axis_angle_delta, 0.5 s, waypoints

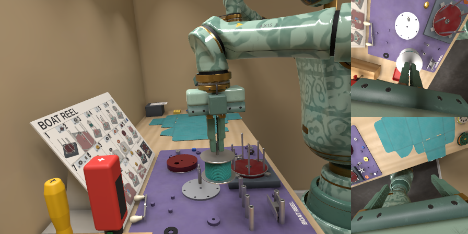R 392 -237 371, 0 0 -100, 0 -100 0, 110. L 467 439 174, 1 -1 -100, -98 -19 -1, 5. Base. Camera 446 907 358, 21 -95 -24, -98 -19 -10

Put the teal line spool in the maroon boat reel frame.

right position: -0.1 0.0 0.0; rotation: -0.21 -0.94 0.27 0.1
left position: -5.7 -12.4 5.8; rotation: 0.78 0.60 -0.18 0.5; gripper: 0.0
base: 0.0 0.0 0.0
